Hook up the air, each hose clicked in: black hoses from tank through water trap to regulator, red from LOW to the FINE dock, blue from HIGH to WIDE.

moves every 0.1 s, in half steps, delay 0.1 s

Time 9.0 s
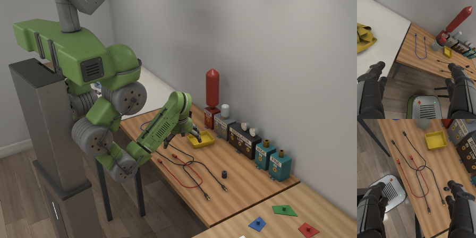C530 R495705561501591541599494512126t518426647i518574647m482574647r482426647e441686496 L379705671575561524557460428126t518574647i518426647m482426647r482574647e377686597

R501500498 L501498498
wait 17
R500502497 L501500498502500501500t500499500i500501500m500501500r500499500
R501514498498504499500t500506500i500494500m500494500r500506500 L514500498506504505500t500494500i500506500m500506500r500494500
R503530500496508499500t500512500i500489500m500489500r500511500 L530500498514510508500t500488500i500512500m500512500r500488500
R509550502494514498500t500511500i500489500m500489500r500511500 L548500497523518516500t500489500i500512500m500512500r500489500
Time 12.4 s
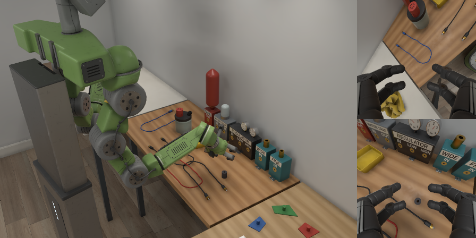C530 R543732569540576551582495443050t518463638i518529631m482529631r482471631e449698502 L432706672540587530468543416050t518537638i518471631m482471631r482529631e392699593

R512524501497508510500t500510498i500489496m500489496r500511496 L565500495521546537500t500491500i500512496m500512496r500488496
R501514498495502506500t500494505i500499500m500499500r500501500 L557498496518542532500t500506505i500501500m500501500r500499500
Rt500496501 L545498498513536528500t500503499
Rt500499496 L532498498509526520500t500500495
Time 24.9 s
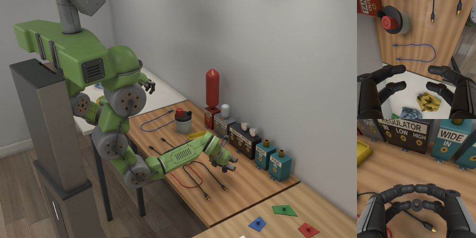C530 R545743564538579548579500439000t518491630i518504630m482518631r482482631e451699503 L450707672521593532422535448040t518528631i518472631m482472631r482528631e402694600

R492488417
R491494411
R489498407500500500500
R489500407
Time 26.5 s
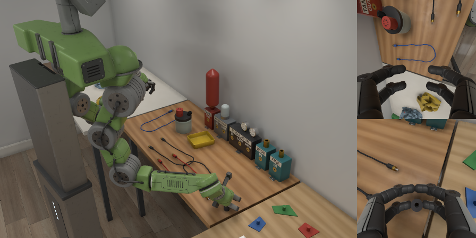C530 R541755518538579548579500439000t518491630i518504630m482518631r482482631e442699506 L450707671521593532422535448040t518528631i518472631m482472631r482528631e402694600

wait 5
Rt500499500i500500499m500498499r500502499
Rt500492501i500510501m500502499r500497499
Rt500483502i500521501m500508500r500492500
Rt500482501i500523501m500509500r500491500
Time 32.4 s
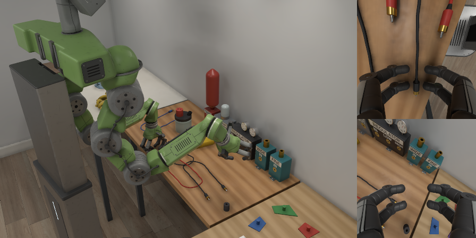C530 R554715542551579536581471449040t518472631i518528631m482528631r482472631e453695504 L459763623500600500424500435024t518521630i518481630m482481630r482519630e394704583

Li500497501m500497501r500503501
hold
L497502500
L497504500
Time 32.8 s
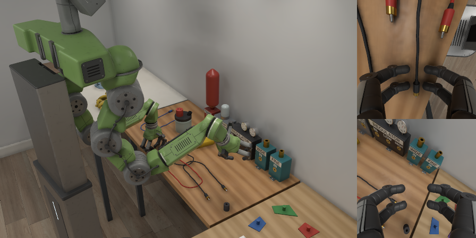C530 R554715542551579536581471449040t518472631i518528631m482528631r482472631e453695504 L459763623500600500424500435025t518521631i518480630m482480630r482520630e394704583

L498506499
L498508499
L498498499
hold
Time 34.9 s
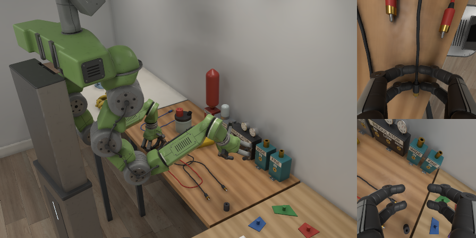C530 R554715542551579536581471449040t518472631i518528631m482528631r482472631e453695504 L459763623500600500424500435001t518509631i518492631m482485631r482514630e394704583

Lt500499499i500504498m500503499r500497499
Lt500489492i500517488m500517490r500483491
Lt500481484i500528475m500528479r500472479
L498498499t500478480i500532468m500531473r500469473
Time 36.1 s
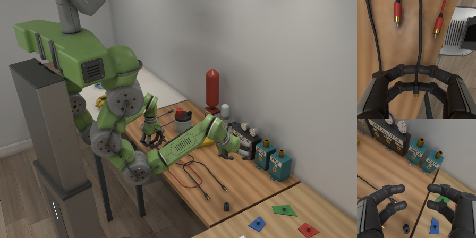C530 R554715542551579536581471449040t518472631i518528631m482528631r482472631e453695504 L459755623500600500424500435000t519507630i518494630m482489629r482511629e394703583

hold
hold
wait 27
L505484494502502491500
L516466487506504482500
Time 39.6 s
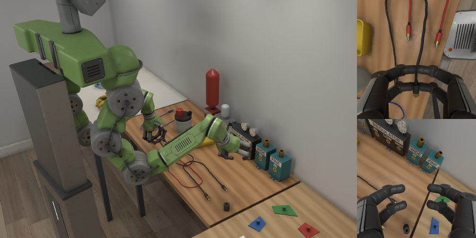C530 R554715542551579536581471449040t518472631i518528631m482528631r482472631e453695504 L465744620519598508423520440000t519507630i518494630m482489629r482511628e388703580

L549394464524528457500
L546388465526534464500
L542386467530538472500
L538386469531542481500
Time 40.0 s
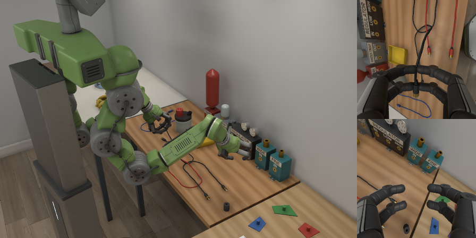C530 R554715542551579536581471449040t518472631i518528631m482528631r482472631e453695504 L477721613550585517423552463000t519507630i518494630m482489629r482511628e382703578

L534384470534548489500
L530386472536550493500
L527392475537550496500
L524400476537548499500
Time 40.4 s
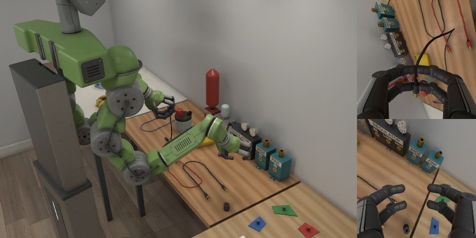C530 R554715542551579536581471449040t518472631i518528631m482528631r482472631e453695504 L485696607564575518423564505000t519507630i518494630m482489629r482511628e390701581

L524410476538546497500
L523422477538544497500
L520432478537540496500
L519438479537538496500
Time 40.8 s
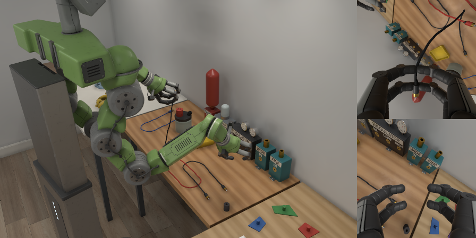C530 R554715542551579536581471449040t518472631i518528631m482528631r482472631e453695504 L491676602570569515433557547000t519507630i518494630m482489629r482511628e402695583

L518446481537538496500
L518452481535536495500
L518456481536534493500
L518458481538534494500
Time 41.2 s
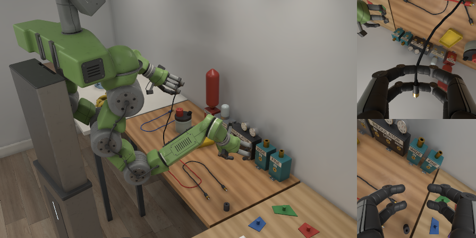C530 R554715542551579536581471449040t518472631i518528631m482528631r482472631e453695504 L496664597576564513452542577000t519507630i518494630m482489629r482511628e409690583

L516460482538534494500
L516458482536532493500
L515452481535528492500
L514446483533526490500
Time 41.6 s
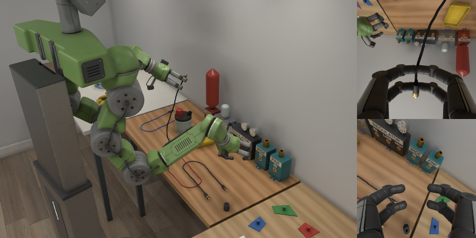C530 R554715542551579536581471449040t518472631i518528631m482528631r482472631e453695504 L501656594581558510475519595000t519507630i518494630m482489629r482511628e413687583

L509440489526518490500
L503438492516510490500
L498442496507504491500
L498448499502502491500
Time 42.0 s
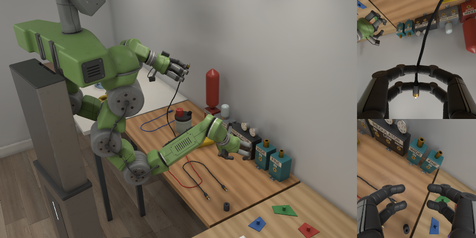C530 R554715542551579536581471449040t518472631i518528631m482528631r482472631e453695504 L504643591586550509489501599000t519507629i518494630m482489629r482511628e419682583

L497448500501500493500
L497448500501500493500
L496450499501500493500
L496450499501500493500
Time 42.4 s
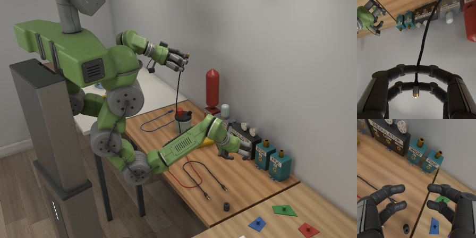C530 R554715542551579536581471449040t518472631i518528631m482528631r482472631e453695504 L504632591589545509490500600000t519507629i518494630m482489629r482511628e424676583

L496448499499500492500
L496450499499500492500
Re500502500 L497456500501500493500e509472502
L497462500e510476500
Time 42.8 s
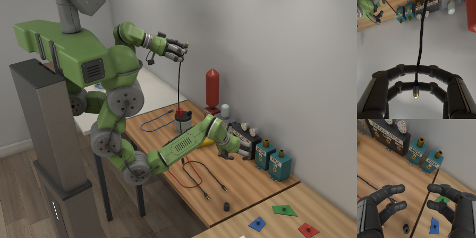C530 R554715542551579536581471449040t518472631i518528631m482528631r482472631e453695504 L504621591591541509490500600000t519507629i518494630m482489629r482511628e428670584

L496478499500500497500e509486502
L496492499e504498501
Le500502500
hold
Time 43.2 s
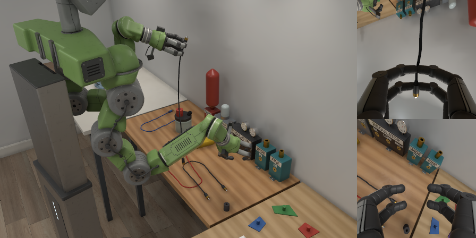C530 R554715542550579536581471449040t518472631i518528631m482528631r482472631e453695504 L504616591592539509490500600000t519507629i518494630m482489629r482511628e430667584

hold
hold
hold
L496500502
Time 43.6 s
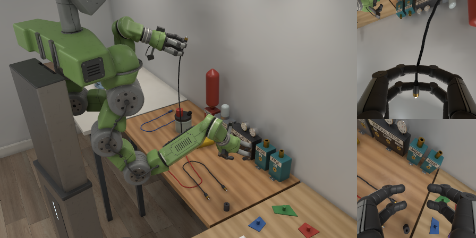C530 R554715542551579536581471449040t518472631i518528631m482528631r482472631e453695504 L504616591592539509490500600000t519507629i518494630m482489629r482511628e430667584

hold
hold
hold
hold
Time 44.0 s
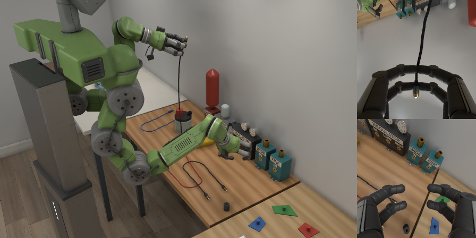C530 R554715542551579536581471449040t518472631i518528631m482528631r482472631e453695504 L504616591592539509490500600000t519507629i518494630m482489629r482511628e430667584

hold
hold
hold
hold
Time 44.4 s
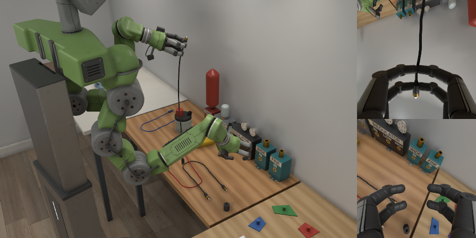C530 R554715542551579536581471449040t518472631i518528631m482528631r482472631e453695504 L504616591592539509490500600000t519507629i518494630m482489629r482511628e430667584

hold
hold
hold
hold
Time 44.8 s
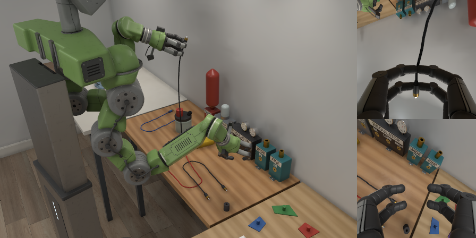C530 R554715542551579536581471449040t518472631i518528631m482528631r482472631e453695504 L504616591592539509490500600000t519507629i518494630m482489629r482511628e430667584

hold
hold
hold
hold
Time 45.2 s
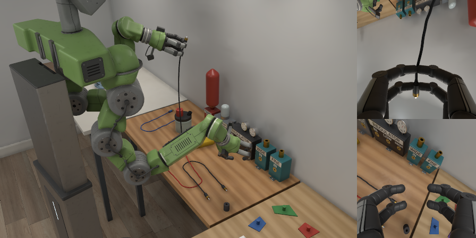C530 R554715542551579536581471449040t518472631i518528631m482528631r482472631e453695504 L504616591592539509490500600000t519507629i518494630m482489629r482511628e430667584

hold
hold
hold
hold
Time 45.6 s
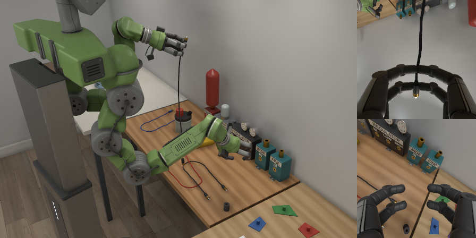C530 R554715542551579536581471449040t518472631i518528631m482528631r482472631e453695504 L504616591592539509490500600000t519507629i518494630m482489629r482511628e430667584

hold
hold
hold
hold
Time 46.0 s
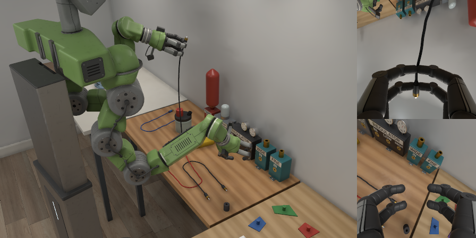C530 R554715542551579536581471449040t518472631i518528631m482528631r482472631e453695504 L504616591592539509490500600000t519507629i518494630m482489629r482511628e430667584

hold
hold
hold
hold
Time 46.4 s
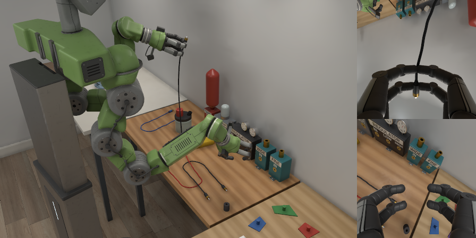C530 R554715542551579536581471449040t518472631i518528631m482528631r482472631e453695504 L504616591592539509490500600000t519507629i518494630m482489629r482511628e430667584

hold
hold
hold
hold
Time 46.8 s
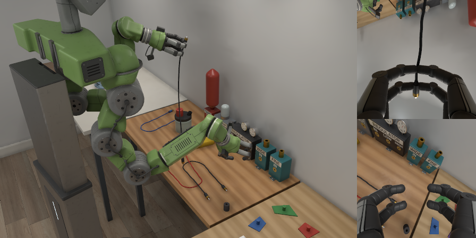C530 R554715542551579536581471449040t518472631i518528631m482528631r482472631e453695504 L504616591592539509490500600000t519507629i518494630m482489629r482511628e430667584

hold
hold
hold
hold
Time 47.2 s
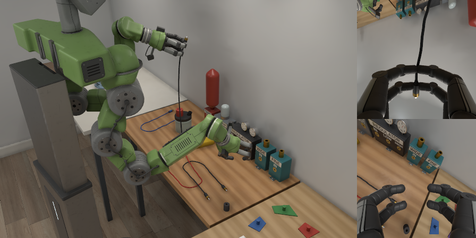C530 R554715542551579536581471449040t518472631i518528631m482528631r482472631e453695504 L504616591592539509490500600000t519507629i518494630m482489629r482511628e430667584

hold
hold
hold
hold
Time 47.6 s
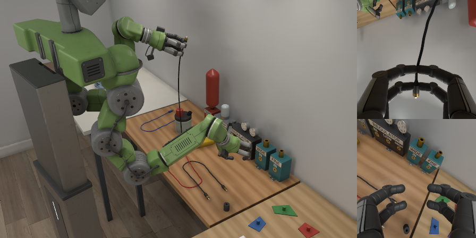C530 R554715542551579536581471449040t518472631i518528631m482528631r482472631e453695504 L504616591592539509490500600000t519507629i518494630m482489629r482511628e430667584

hold
hold
hold
hold
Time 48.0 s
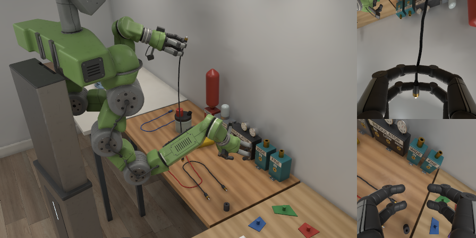C530 R554715542551579536581471449040t518472631i518528631m482528631r482472631e453695504 L504616591592539509490500600000t519507629i518494630m482489629r482511628e430667584

hold
hold
hold
hold
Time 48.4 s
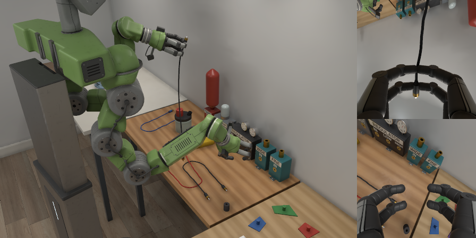C530 R554715542551579536581471449040t518472631i518528631m482528631r482472631e453695504 L504616591592539509490500600000t519507629i518494630m482489629r482511628e430667584

hold
hold
hold
hold
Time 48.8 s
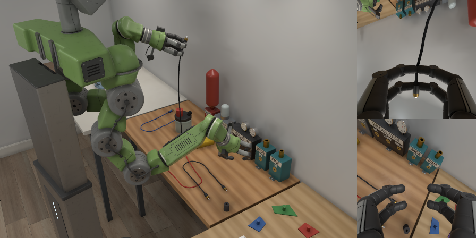C530 R554715542551579536581471449040t518472631i518528631m482528631r482472631e453695504 L504616591592539509490500600000t519507629i518494630m482489629r482511628e430667584

hold
hold
hold
hold
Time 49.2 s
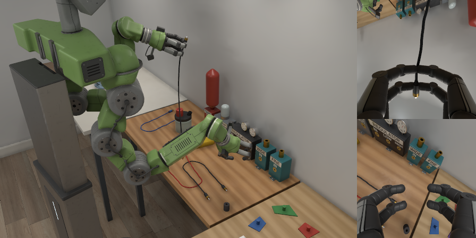C530 R554715542551579536581471449040t518472631i518528631m482528631r482472631e453695504 L504616591592539509490500600000t519507629i518494630m482489629r482511628e430667584

hold
hold
hold
hold
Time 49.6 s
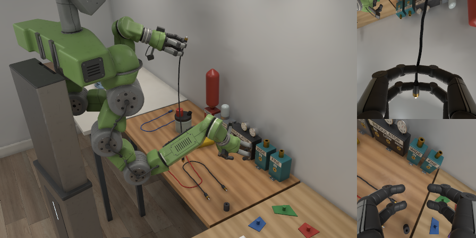C530 R554715542551579536581471449040t518472631i518528631m482528631r482472631e453695504 L504616591592539509490500600000t519507629i518494630m482489629r482511628e430667584

hold
hold
hold
hold
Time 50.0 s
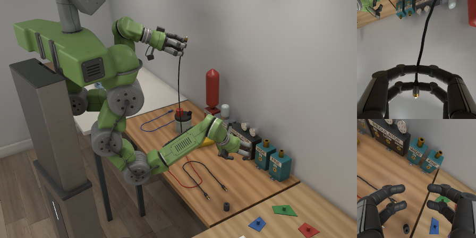C530 R554715542551579536581471449040t518472631i518528631m482528631r482472631e453695504 L504616591592539509490500600000t519507629i518494630m482489629r482511628e430667584

hold
hold
hold
hold
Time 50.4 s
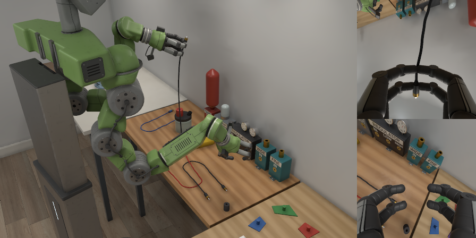C530 R554715542551579536581471449040t518472631i518528631m482528631r482472631e453695504 L504616591592539509490500600000t519507629i518494630m482489629r482511628e430667584

L511498499
L527498498
L545498498
L559498496500502500500
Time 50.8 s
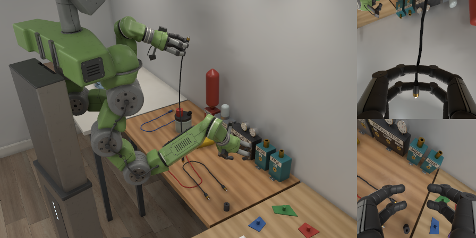C530 R554715542551579536581471449040t518472631i518528631m482528631r482472631e453695504 L507616591592539509490500600000t519507629i518494630m482489629r482511628e431667584

L572498496
L581498495
L586496494498502499500
L588496495497502500500
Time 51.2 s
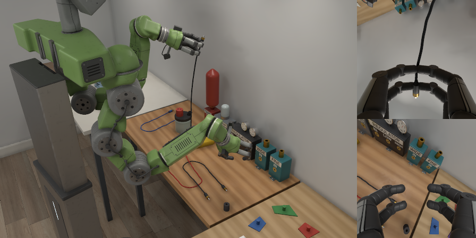C530 R554715542551579536581471449040t518472631i518528631m482528631r482472631e453695504 L522616590592540508491500600000t519507629i518494630m482489629r482511628e440664584

L588498495
L588498495
L586500494498502499500
L585506496497502500500
